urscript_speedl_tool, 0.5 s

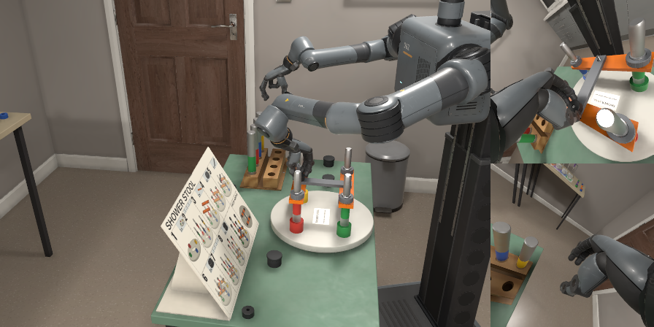R 96 682 1870, 0 100 1, -93 0 38, 49, tips 17 14 124, 26 79 124, 6 80 125, -13 41 67. L 145 742 1354, 0 100 0, -75 0 -66, 22, tips 18 -29 123, 25 -68 124, 6 -66 124, -14 -43 56. Base. Camera 916, -1 46 89, 100 3 0

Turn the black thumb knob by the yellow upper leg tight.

speedl(in_tool([0.000, 0.000, 0.000, 0.00, 0.00, 0.00]), a=5) # right
rq_move(125) # right
set_thumb([0.000, 0.000, 0.000]) # right
set_index([0.000, 0.000, 0.000]) # right
set_middle([0.000, 0.000, 0.000]) # right
set_ring([0.000, 0.000, 0.000]) # right
speedl(in_tool([-0.001, -0.001, -0.001, 0.00, 0.01, 1.21]), a=5) # left
rq_move(238) # left
set_thumb([-0.001, -0.002, -0.001]) # left
set_index([0.000, 0.000, 0.000]) # left
set_middle([0.000, 0.002, -0.002]) # left
set_ring([0.000, 0.000, 0.000]) # left
set_base([0.000, 0.000, 0.000])
